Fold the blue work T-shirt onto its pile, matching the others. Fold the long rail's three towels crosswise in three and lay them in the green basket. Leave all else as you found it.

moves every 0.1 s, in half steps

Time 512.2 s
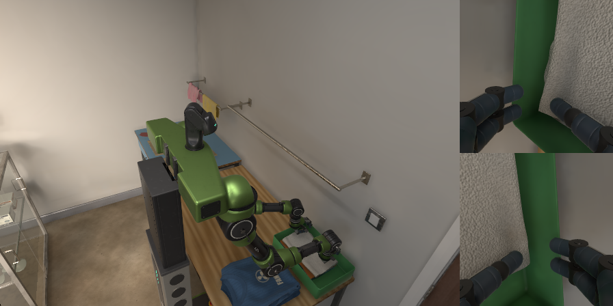C532 R653811486556570544562429534027t500477645i512522646m488521646e553754433 L627811533565570530439571466028t500523645i512479647m488478647e516746516

R504508504505500493500i500501500 L503508503503500494500
R503508503t500504498i500497499m500497499 L503508503503500494500t500496499i500503499m500504499
R501508501502500496500t500502500i500497500m500498500 L501508501t500498500i500502500m500502500
R501508501502500496500t500506498i500495499m500496499 L501508501502500496500t500494498i500505499m500505499
R501508501t500513496i500490497m500490497 L501506501t500500501i500501500m500501500
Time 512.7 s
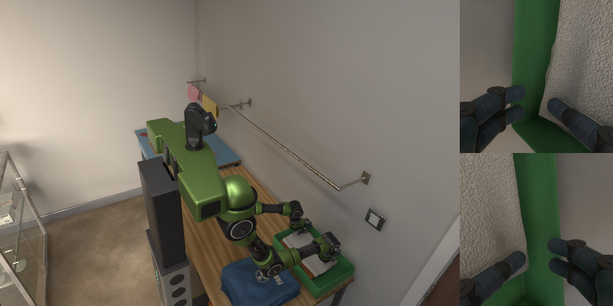C532 R654813487558567546559426533021t500481645i512519646m488519646e553754433 L628814534567567531441574467021t500520645i512481646m488481646e516746516

Rt500499501i500500501m500500501 L500504503
Rm500502501 Lt500502501i500499501m500499501
hold
L497498500
Ri500501500
hold
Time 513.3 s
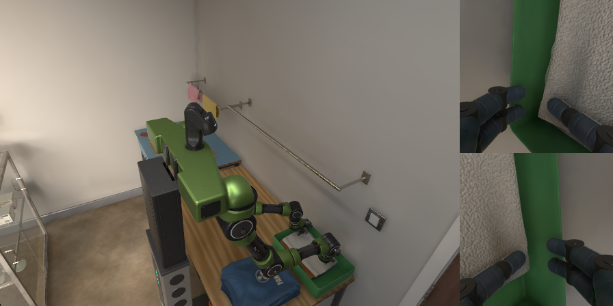C532 R654814487558567546559426532022t500480646i512519647m488519646e553754433 L628814534567567532442574467022t500520645i512481647m488481647e516746516

R497492500 L496492498
R494484500 L493484498
R492472497 L492472497
R489462497 L489462497499502499500
R483452494t500498500i500502500m500502500 L486452494t500502500i500498500m500498500
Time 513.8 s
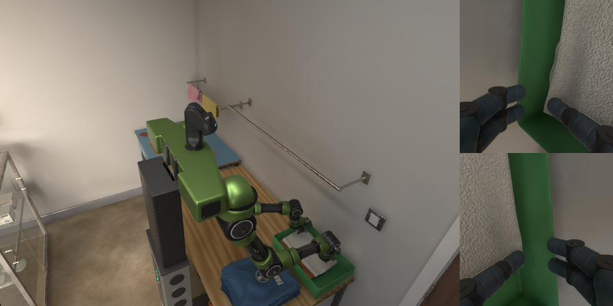C532 R653810487559567546559426532022t500480646i512519647m488519646e552755432 L627810533568567531442574467022t500520645i512481647m488481647e514748516

R479446492501500499500 L481444491
R474440489t500494500i500506500m500507500 L475440487500502497500t500507500i500494500m500493500
R470438484 L468438483
R464438481t500493500i500507500m500507500 L461440481t500507500i500493500m500493500
R459440478500500497500t500494500i500507500m500506500 L459440478t500506500i500493500m500494500
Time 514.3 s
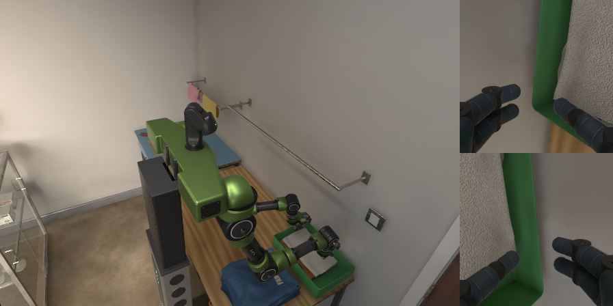C532 R648797484559566546558425532036t500473646i512526647m488526647e547757430 L622797530569566530442575468037t500528646i512474647m488474647e508752515

R453444475t500493500i500507500m500507500 L454444477501500499500t500506500i500493500m500493500
R452446474t500493500i500507500m500507500 L452446474t500507500i500493500m500493500
R450450472501500499500t500494500i500506500m500506500 L449450474t500506500i500494500m500494500
R448452472t500492500i500508500m500508500 L448452472501500499500t500508500i500492500m500492500
R446454471503500497500 L446456471502500496500
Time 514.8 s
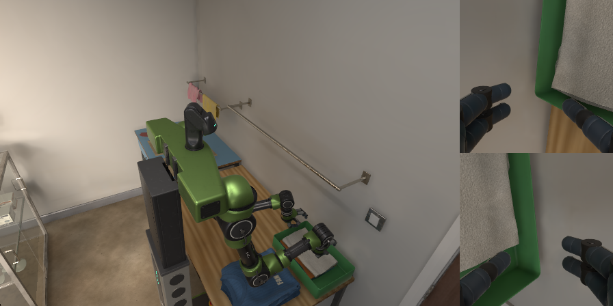C532 R637787478560565547557424531056t500463646i512536647m488536647e538761426 L612787525569565530443576469056t500537646i512464647m488464647e499756513

R443456470502500496500t500491500i500509500m500509500 L445458469t500508500i500491500m500491500
R442460469503500494500t500494500i500506500m500506500 L442460469503500494500
R442462469t500491500i500509500m500509500 L442460469t500509500i500491500m500491500
R441464467503500494500t500494500 L441464467503500494500t500506500
R441466467503500494500t500491500i500509500m500509500 L441466467503500494500t500509500i500491500m500491500
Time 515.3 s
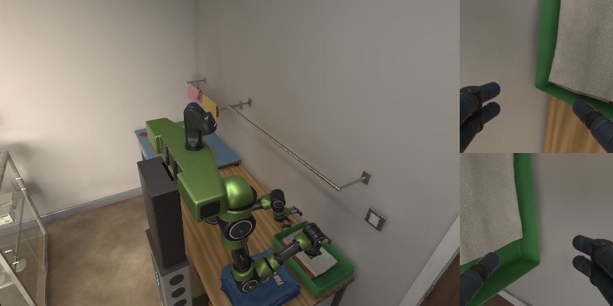C532 R626778472562562548555422530077t500452646i512546647m488546647e528763421 L600778518572562531445578470077t500547646i512454647m488454647e490760511

R439470466503500494500 L438472467503500494500
R436474466503500494500t500491500i500509500m500509500 L436474466503500494500t500509500i500491500m500491500
R435476464m500507500 L436476466i500493499m500493499
R434480466502500496500t500491500i500509500m500509500 L435478464502500496500t500509499i500491499m500491499
R436482466i500507500m500507500 L436482466t500507500i500493500m500493500
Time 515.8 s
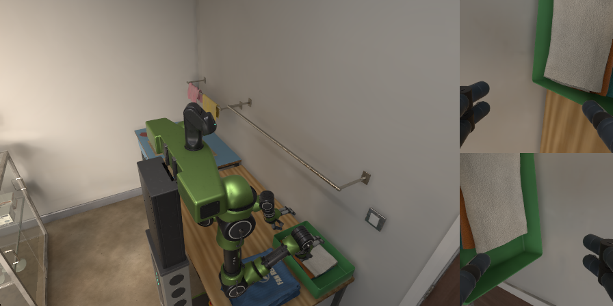C532 R612773464564559549552420529100t500441646i512558647m488558647e515765416 L587773511574559532448581472099t500559645i512442647m488442647e479763510

R438484467502498496500t500491500i500509500m500509500 L438484467502498496500t500509500i500491500m500491500
R442486469t500493500i500507500m500507500 L442488469
R448490472t500492500i500509500m500508500 L449490471503500497500t500508500i500492500m500492500
R456492475501500499500t500493500i500507500m500507500 L456492475t500507500i500493500m500493500
R464494481t500492500i500508500m500508500 L464494481501500499500t500508500i500492500m500492500
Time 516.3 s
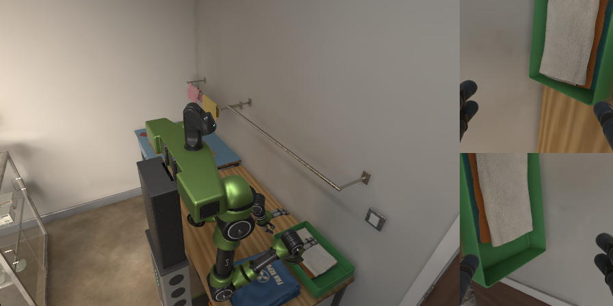C532 R601771458565557550550418528124t500429646i512570647m488570647e502764412 L576771505575557534450582473124t500571646i512430647m488430647e469764510

R474496486 L472496487
L485498492t500503500i500497500
hold
hold
hold
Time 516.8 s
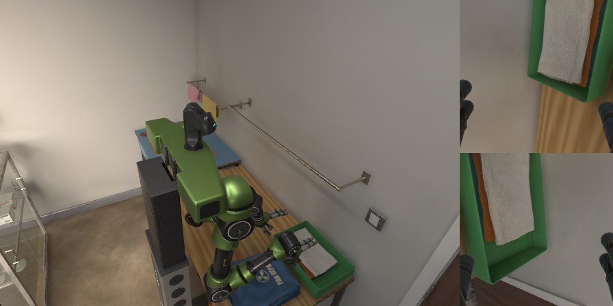C532 R599771457565557550550418528126t500425646i512574647m488574647e499764411 L573771503575557534450582472126t500575645i512426647m488426647e467765510

hold
hold
hold
hold
L497498500
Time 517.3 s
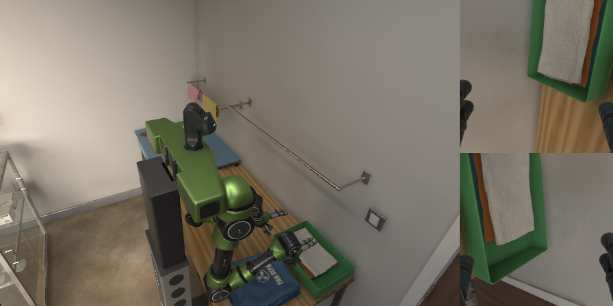C532 R599771457565557550550418528126t500425646i512574647m488574647e499764411 L573771503575557534450582472126t500575645i512426647m488426647e467765510

done
